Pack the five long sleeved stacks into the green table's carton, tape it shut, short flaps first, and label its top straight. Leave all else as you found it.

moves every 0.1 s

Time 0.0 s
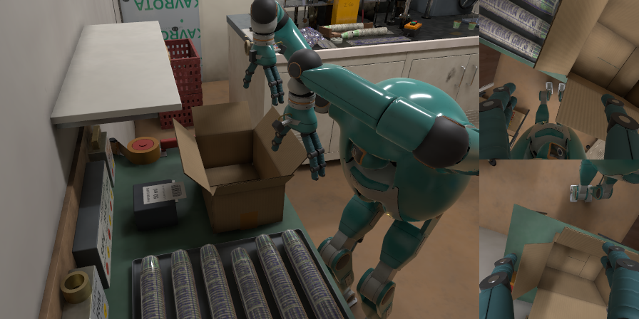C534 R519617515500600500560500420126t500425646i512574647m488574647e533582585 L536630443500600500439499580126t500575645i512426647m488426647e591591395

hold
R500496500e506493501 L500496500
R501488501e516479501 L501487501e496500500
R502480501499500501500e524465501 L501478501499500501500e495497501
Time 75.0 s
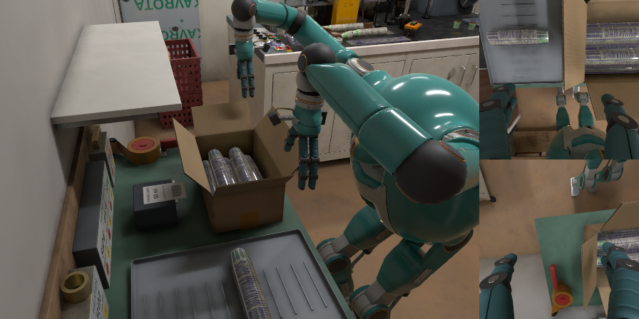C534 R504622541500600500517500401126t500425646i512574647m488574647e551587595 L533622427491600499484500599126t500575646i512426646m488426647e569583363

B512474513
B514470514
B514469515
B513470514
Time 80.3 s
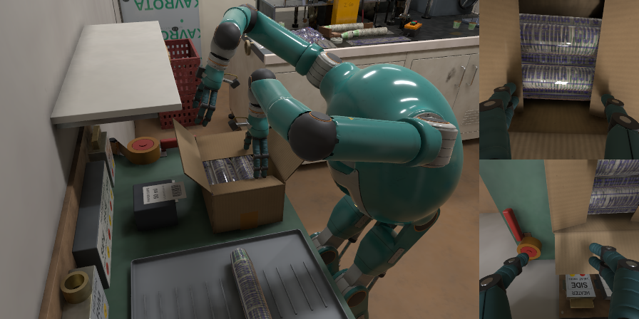C534 R471627502462592491524500403093t500444646i512554647m488554647e507580580 L512654479491600499476498597126t500575645i512426647m488428647e536594406

R465488474496500515500t500499500i500498500m500498500 Lm500496499
R465494473496500512500t500502500m500498500
R465499474497500510500t500514500i500491500m500490500 Lm500496498
R466502475498500508500t500503500i500501500m500501500e490504477 Lm500495498
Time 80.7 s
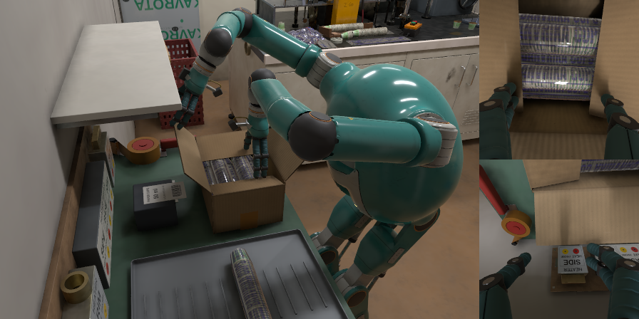C534 R454624489444582487523500403079t500451646i512548647m488547647e503581570 L512654479491600500476498597126t500575646i512426647m488428647e536594406

R470509478499500506500e491504477
R476517482t500495499e492507482 Lm500495498
R485524490500499498500 Lt500498501m500494498
R495525497501500494500 Lm500494497
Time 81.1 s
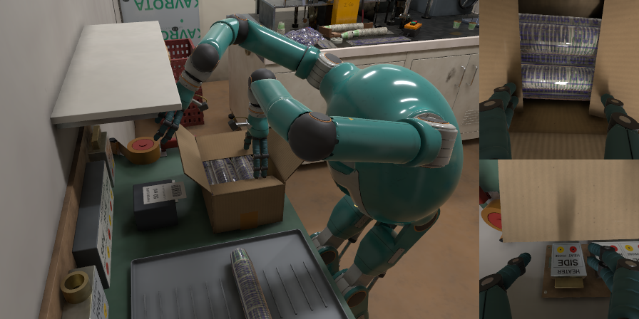C534 R445631483444581487524500403087t500447646i512552647m488552647e499584562 L511654479491600500476498597126t500574646i512426647m488428647e536594406

R507514502503500489500
R517500504504500485500
R523492506504500483500 Lt500499501m500494498
R526491507504500482500
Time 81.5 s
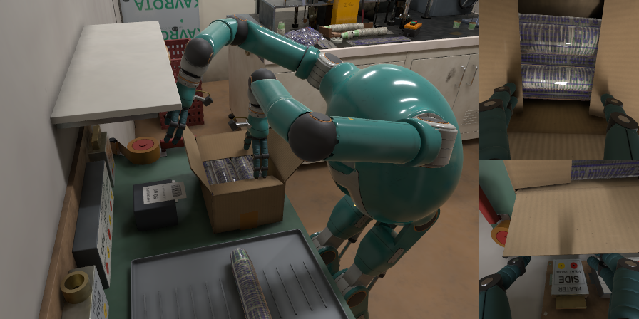C534 R453632485463592491523500403088t500447645i512552647m488552647e499584560 L512654479491600500476498597126t500574646i512426647m488427647e536594406

R527492507505500483500
R528493507505500484500 Lt500499500
R529494507504500486500e502494498
R529497507503500488500e503494502
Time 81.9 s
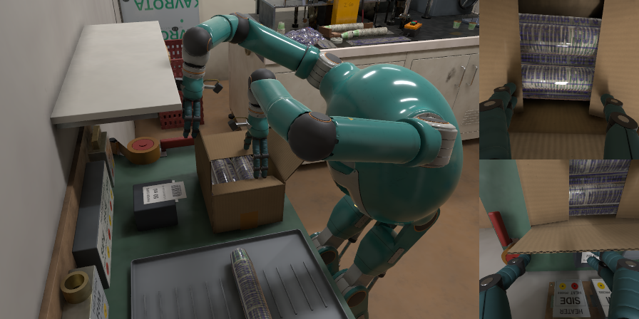C534 R466629488484599497523500403088t500447645i512552647m488552647e499582559 L511654479491600500477498597126t500574646i512426647m488426647e536594406

R530501508502500490500i500500499
R530506508502499492500 Lt500499500
R527512507502499493500 Lt500500499
R525518506501499494500
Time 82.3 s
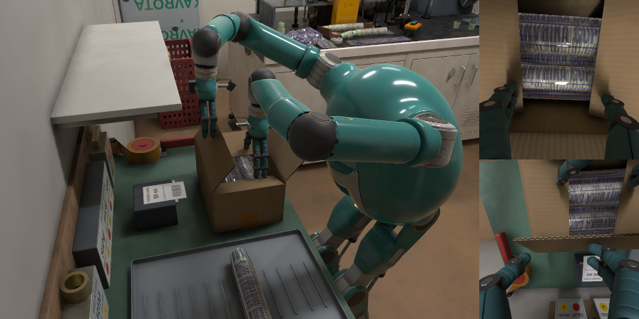C534 R478632491495600499523500403087t500447645i512552646m488552647e500582562 L512654479491600500477498597126t500575645i512426647m488426647e536594406

R521522506501499495500 Lm500495497
R517524505501499497500 Lt500500501
R512525503501499498500i500499501e499505504
R508524502501499498500
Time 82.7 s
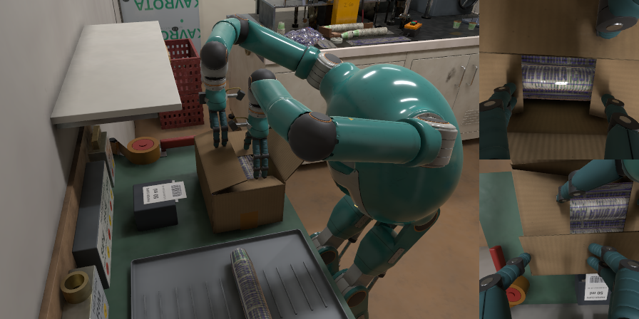C534 R484641492499600499523499403088t500447645i512552646m488552647e500585565 L512654479491600500477498597126t500575645i512426647m488426646e536594406

R504520501
R501517501
R499511501i500499501 Lm500496499
hold
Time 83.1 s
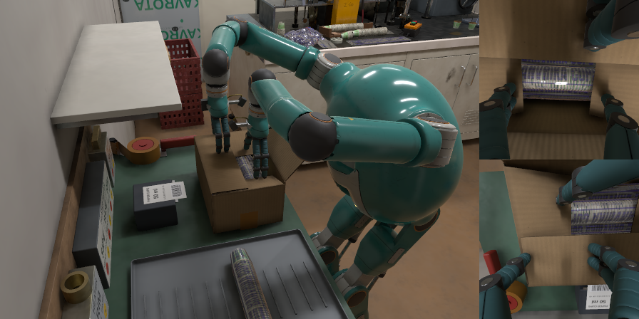C534 R485645492500600499523499403088t500447645i512552647m488552646e499587566 L512654479491600500477498597126t500575646i512426647m488425646e536594406

hold
hold
R498507500 L502492496t500496500i500504500m500503500
R498508500 L504478495t500488500i500512500m500512500
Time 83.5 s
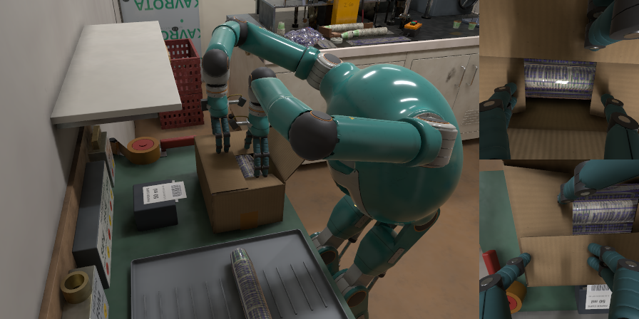C534 R485645492500600498524498403087t500447645i512552647m488552646e499587566 L512651478491600499476499597126t500573646i512429647m488427646e537593406

R498509501 L507462493
R498510501 L511454491t500490499i500510499m500512500
L520455488500499499500t500493499i500510499m500512500
L530460487t500494500i500511500m500512500
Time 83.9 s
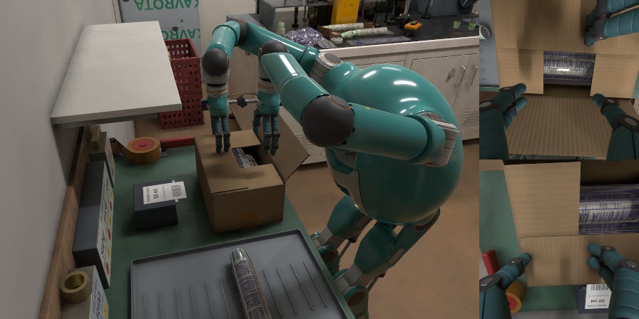C534 R485645492500600498524498403087t500447645i512552646m488552646e499587567 L519633474492600499476499597099t500560645i512444647m488443647e541584403

Ri500501500 L536466487t500494500i500505500m500505500
R498511500m500501501 L539472489t500494500i500505500m500505500e519479486
L540483492499500501500t500498500i500501500m500501500e518480489
L541493495499500502500t500493501i500510500m500511500
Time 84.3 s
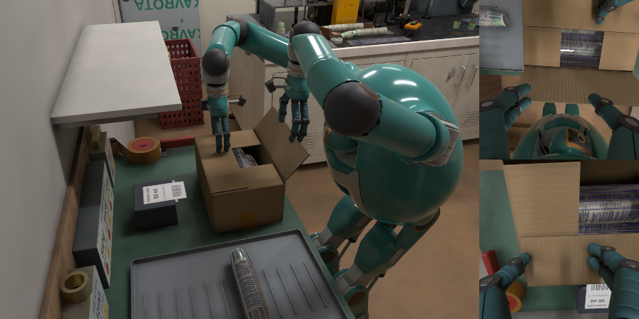C534 R485645492500600498524498403087t500447645i512552646m488551646e499587567 L535623470491600498476500597089t500554646i512449647m488449647e549575397

R498511501i500501501 L539502497499500503500t500499500i500501500m500501500
L535508498499500503500t500495500i500504500m500504500
Rt500499501 L523519499499500503500t500499499i500497500m500497500
L509527499499500502500
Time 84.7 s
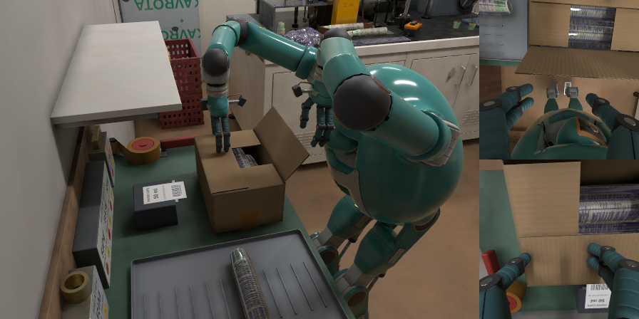C534 R485645492500600497524498403087t500447645i512552647m488552647e499587567 L550628469485599496476500597081t500550646i512452647m488452647e552572396

L498529499500500501500t500501500
Rm500502501 L491524498500500501500
L484509496m500499500
Ri500502501 L478493494e504501494
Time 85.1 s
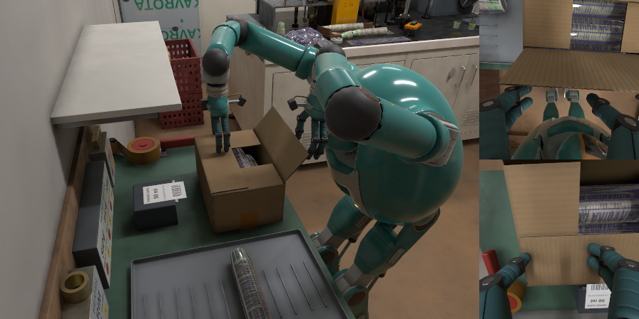C534 R485645492500600498524498403087t500447646i512551647m488551647e499587567 L547636468483599496476500597084t500551646i512451647m488451647e550577396

Rt500499500 L473487493
L471489493
Ri500502500 L470493492
L468495491500501499500
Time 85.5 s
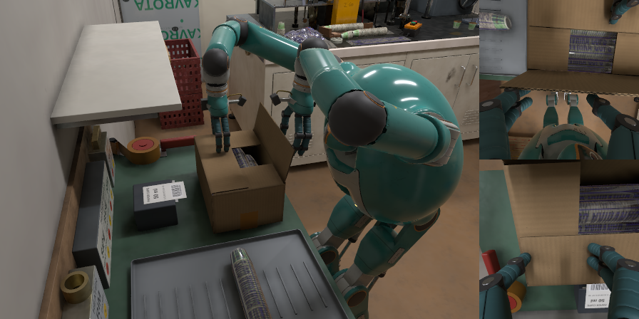C534 R485645492500600498524498403087t500447646i512552647m488552647e499587567 L534630465484599496475500597084t500551646i512450647m488450647e551578393

Rt500499499m500503500 L467499491501501498500
L467502491501500496500
Rt500498499 L468507492501500496500
L469512493501501496500
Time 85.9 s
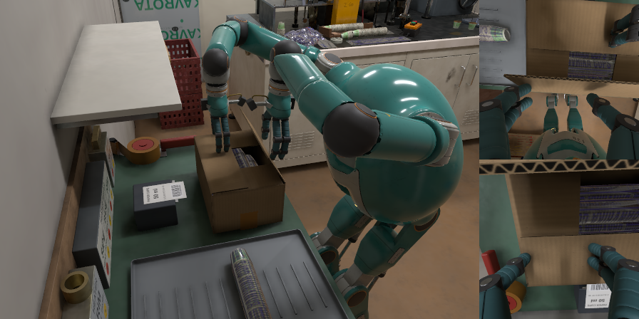C534 R485645493500600497524497403088t500447645i512552646m488552646e499587567 L521632462490599497475500597084t500551646i512450647m488450647e549583392

Rt500498500 L471515492501501496500
Rt500499500 L473517492501501497500
Rt500501501 L476518492501501497500e495512500
L478518492501501497500e496510500
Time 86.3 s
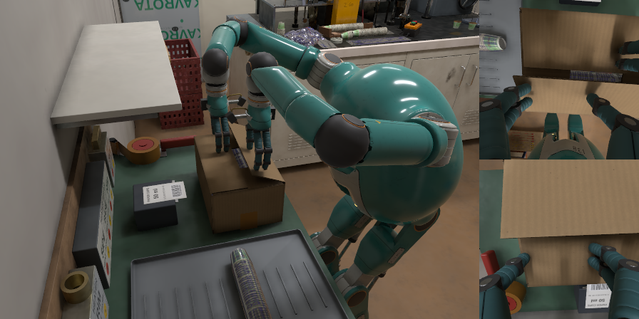C534 R485645493500600497524497403090t500446645i512553646m488553646e499587567 L511638459495600498475501597084t500551646i512450646m488450647e546588392

L479516492501501497500
Rm500501501 L481514493502501497500
Rt500501500 L485513495502500498500
Ri500500501 L490513497501500498500
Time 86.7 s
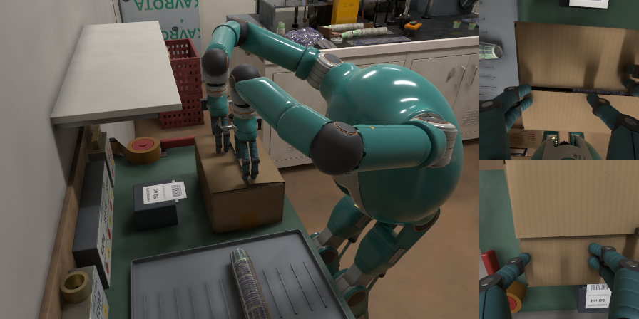C534 R485645493500600497524497403089t500446646i512553646m488553646e499587567 L504643456499600500476500597085t500552646i512450647m488450647e544592393

L495512499t500499500
L497510500
Rt500502500 L498507500
L499505500
L499506500
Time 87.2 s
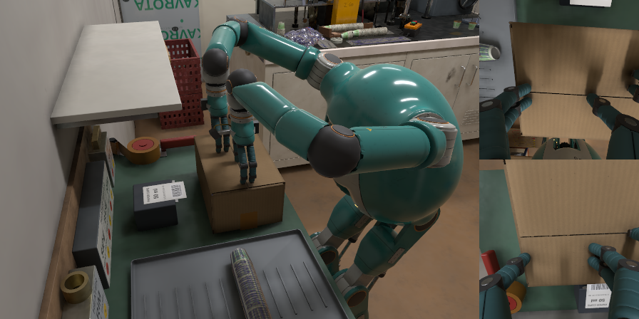C534 R485645493500600497524497403089t500447646i512553647m488553647e499587567 L503646456500600500476500597085t500551645i512450647m488450647e543594393

Ri500499501m500500501 Lt500499500
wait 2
R499497500504501500500t500501500i500492500m500492500 L499507499
R498485502504504500500t500499500i500488500m500488500 L499508499i500501500
R496480508503512501500t500499500 L499509499
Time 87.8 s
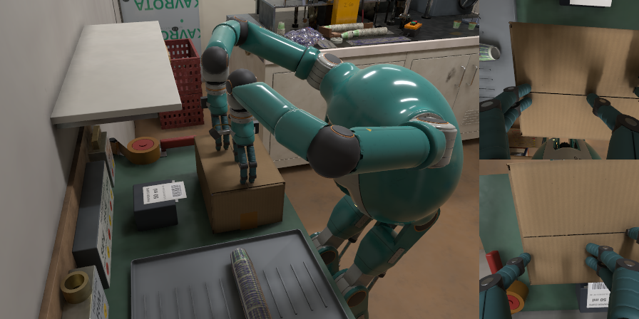C534 R485644493501600499522498403085t500447646i512549647m488549647e499586566 L503646456500600500476500597085t500551645i512450646m488450646e543594393

R495484516501521501500i500488500m500488500
R494492523501529501500i500488500m500488500 L499510500
R493497528501535501500t500506500i500497500m500497500e511494523
R492498531500540501500t500521499i500490498m500490498e513495526 Li500501501
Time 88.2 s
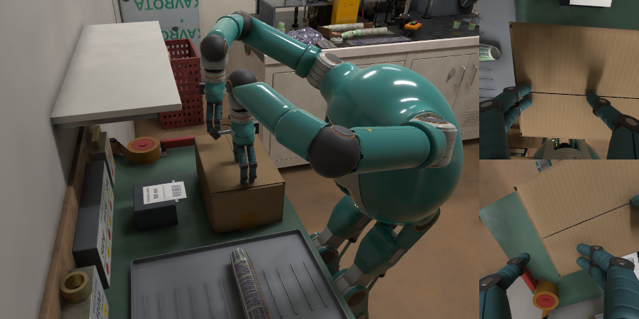C534 R484638503500600500481500402070t500447646i512534647m488534647e503584574 L503646456500600500476500597085t500551645i512450646m488450646e543594393

R492498533500543500500t500509500i500496500m500496500e514497527 Lt500498501m500501501
R492499534500545500500t500511500i500496500m500496500e514500527
R492499534500545501500t500503500i500499500m500499500e515500526
R491503532500545501500t500515498i500490498m500490498e514502524 Li500502501
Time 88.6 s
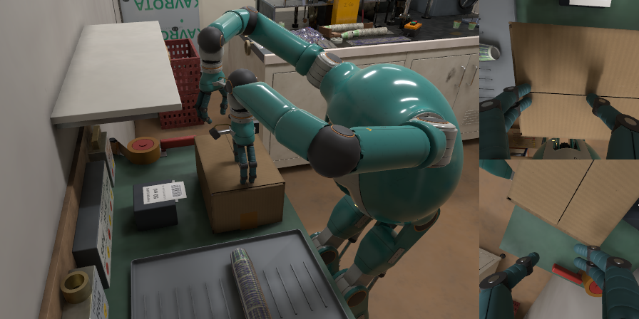C534 R481637517500600500425500434051t500462646i512530646m488530646e509583586 L503646456500600500476500597085t500551646i512449646m488449646e543594393

R491508530500545500500t500503500i500500501m500499500e512504520
R490515526500545500500t500504500i500502501m500502501e510505517
R490522522500545500500 Lm500502501
R490526519500545501500i500502500
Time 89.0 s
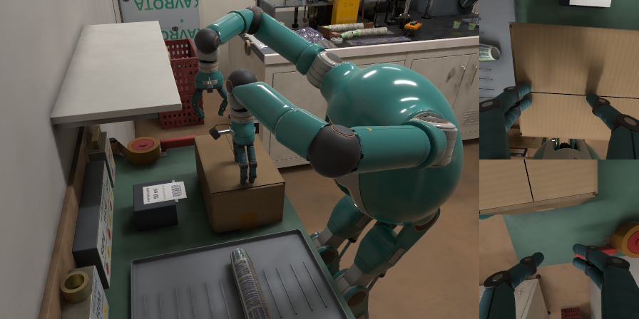C534 R477643529500600500400500495044t500468645i512529647m488529647e514585593 L503646456500600500476500597085t500551646i512449647m488449647e543594393

R490527519501544501500m500501500
R490527519500544500500 Li500502501
R489527519500545500500
R490526519500543501500e505504507
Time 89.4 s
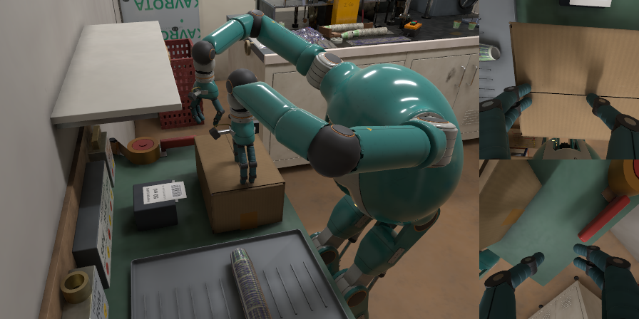C534 R473654538500600500419500558044t500469645i512530647m488530647e516589598 L503646456500600500476500597084t500551646i512450647m488450647e543594393

R489524517501540501500 Li500503500
R482520511501535499500
R472516506502529496500
R459510498503520494500
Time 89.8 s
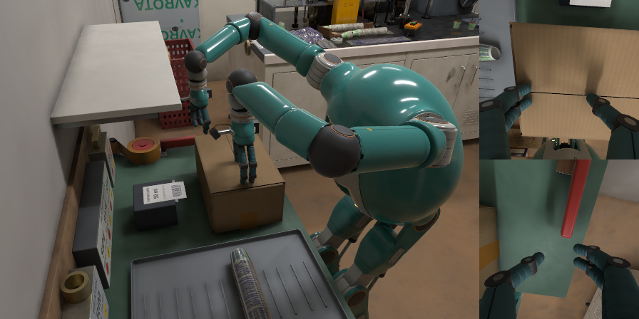C534 R466663543503600501459500591044t500469645i512530647m488530647e513591596 L503646456500600500476500597084t500551646i512450647m488450647e543594393

R450505492504513492500
R451502489503508492500
R456501489503505493500e472509449 Lm500502500
R462501491503504494500 Lt500498500
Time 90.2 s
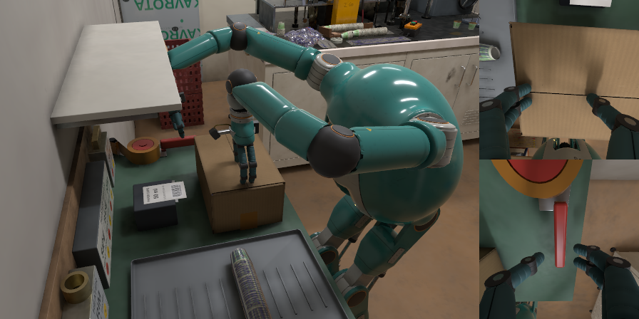C534 R447664540516599504473500596044t500469645i512530647m488530647e500595576 L503646456500600500476500597084t500551646i512450647m488450647e543594393

R469500493502503495500
R478501495501502497500
R486500497501502499500 Lm500502501
R493500499501501499500
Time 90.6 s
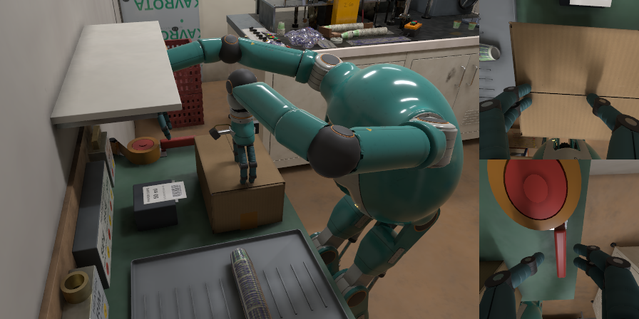C534 R437664538521598505476500597044t500469645i512530647m488530647e494601561 L503646456500600500476500597085t500551645i512450646m488450646e543594393

R496501500 Li500503501
R497501499500500500500
R498501500
Lm500503501
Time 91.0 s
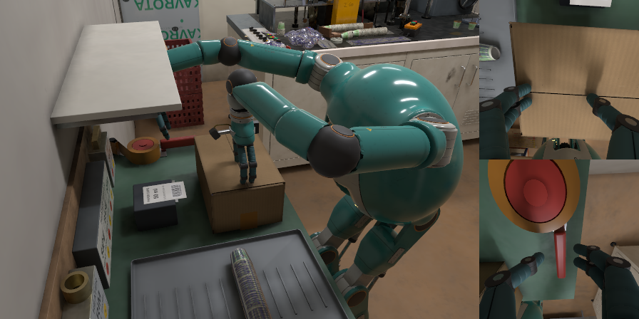C534 R437664538522597505477500597044t500469645i512530647m488530647e493601559 L503646456500600500476500597084t500551645i512450646m488450646e543594393

hold
hold
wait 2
R497502499 Lt500497501
hold
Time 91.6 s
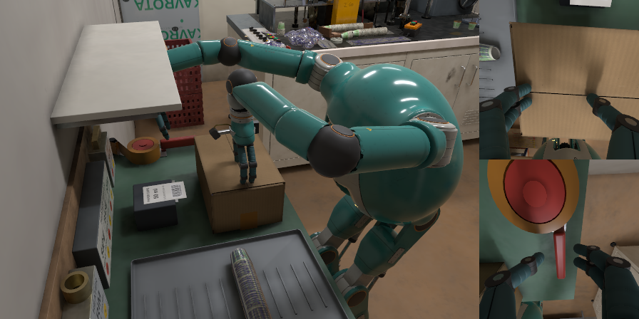C534 R436664538522597505477500597044t500469645i512530647m488530647e493601559 L503646456500600500476500597084t500551645i512450647m488450647e543594393

hold
hold
R494507499
R490514498500501500500
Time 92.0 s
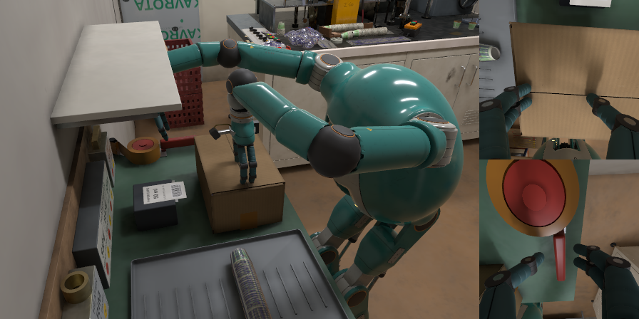C534 R435666538522597505477500597044t500469645i512530647m488530647e493603557 L503646456500600500476500597084t500551646i512450647m488450647e543594393

R491520497
R495520499
R499518500 Lt500497500
R501515500
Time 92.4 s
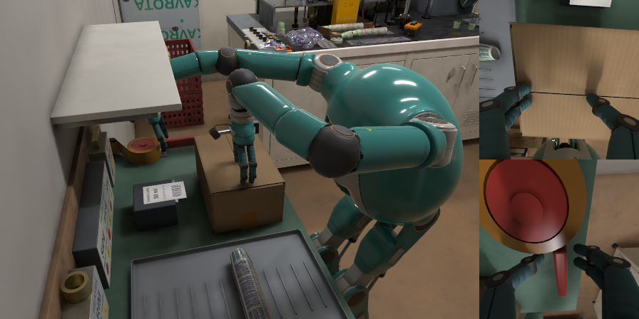C534 R434673537522597505478500597044t500469645i512530647m488530647e492608554 L503646456500600500476500597084t500551646i512450647m488450647e543594393

R501510500
hold
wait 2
Rt500504500i500495500m500495500
hold
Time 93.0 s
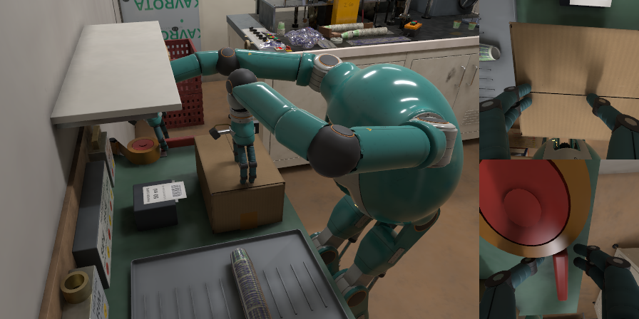C534 R434675537522597505478500597043t500469645i512529647m488529647e492609555 L503646456500600499476500597084t500551645i512450647m488450647e543594393

Rt500504500i500495500m500495500 Lm500504501
Rt500504500i500495500m500495500
Rt500504500i500495500m500495500
Rt500504500i500495500m500495500
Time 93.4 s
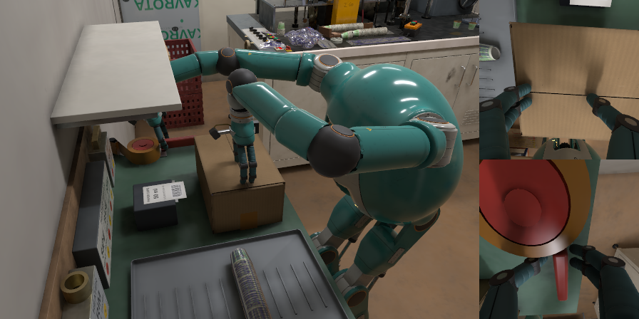C534 R434675537522597505478500597031t500475645i512523647m488523647e492609555 L503646456500600499476500597084t500551645i512450647m488450647e543594393

Rt500504500i500495500m500495500
Rt500504500i500495500m500495500
Rt500504500i500495500m500495500
Rt500504501i500499500m500495500
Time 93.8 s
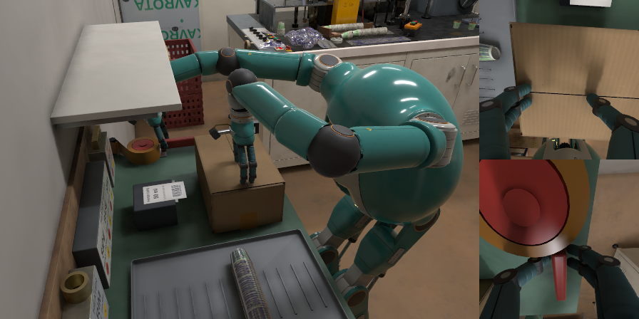C534 R434675537522597505478500597023t500479645i512519647m488518647e492609555 L503646456500600499476501597084t500551645i512450647m488450647e543594393

Rt500504501i500501500m500495500
Rt500504499i500495499m500496499
Rt500514494i500487496m500489496
Rt500522488i500480492m500481491
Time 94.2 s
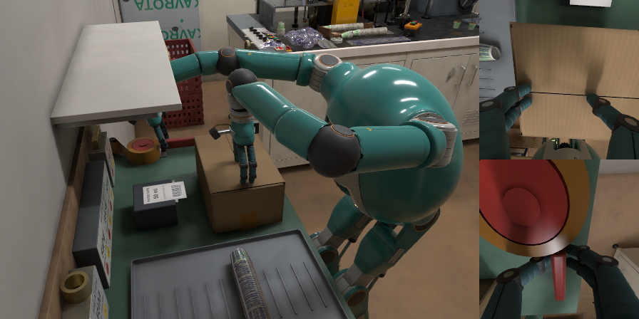C534 R434675537522597505478500597017t500482645i512516647m488516647e492609555 L503646456500600499476501597084t500551645i512450647m488450647e543594393

Rt500525487i500480491m500480490
Rt500525487i500479491m500479490 Lt500496501
Rm500479491
hold
Li500504501
R499499501502498500500 Li500504500
R499498504504495501500
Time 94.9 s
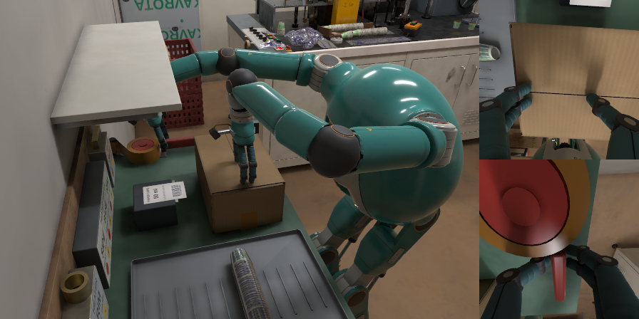C534 R434675537522597506477499597016t500482645i512516646m488515646e492608555 L503646456500600500476500597084t500551646i512450647m488450647e543594393

R500496508508491501500
R501494512512487502500
R501492513514484504500
R502491513514483505500e505478510
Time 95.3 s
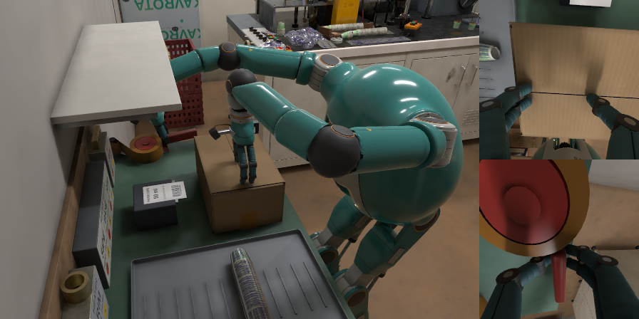C534 R435672543515596525460482590016t500482645i512516646m488515646e493604557 L503646456500600500476500597084t500551646i512451646m488450647e543594393

R502490512514483505500
R502491510513483506500 Li500502500m500505500
R502492509513483507500
R503492508512483508500 Lt500496500
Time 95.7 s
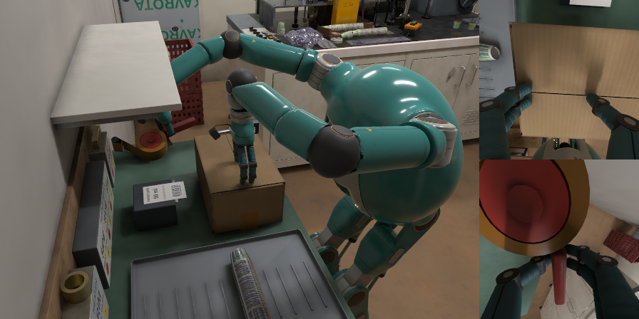C534 R436668548497589546442461572016t500483645i512516647m488515646e495596562 L503646456500600500476500597084t500551646i512451646m488450646e543594393

R504492507512483508500 Li500501501
R504493507511483509500
R504493507511483510500e509485514 Lm500505501
R504494506510483510500
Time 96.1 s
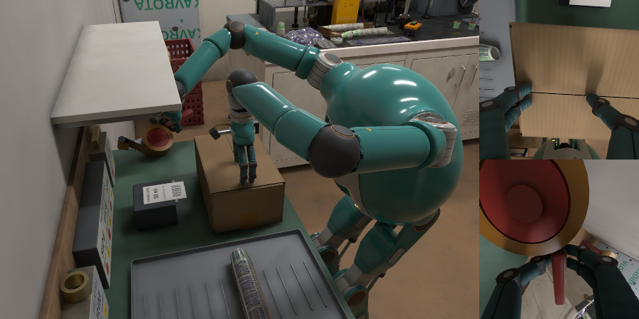C534 R437665552472578557433442547016t500483645i512516647m488515646e499589569 L503646456500600500476500597083t500551645i512451646m488450646e543594393

R504495505509483510500 Li500501501
R505496506508483511500
R506496505507483512500e509503524
R506496506507483512500 Li500500501
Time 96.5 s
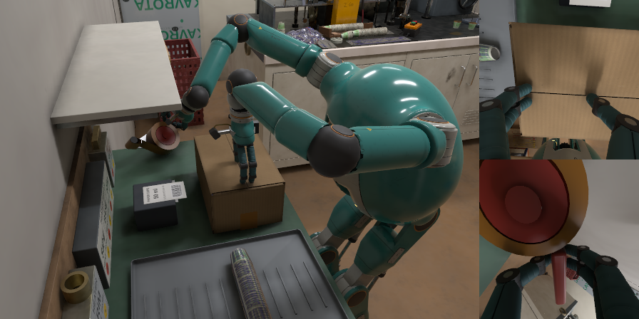C534 R439662554450565556434428524016t500483645i512516647m488515646e503587577 L503646456500600500476500597083t500551645i512451646m488450646e543594393

R505497506506482513500
R505497507505482513500e513512531 Lm500505501
R506498507504482513500e515518534
R506498508504483514500e517516533 Lt500497500
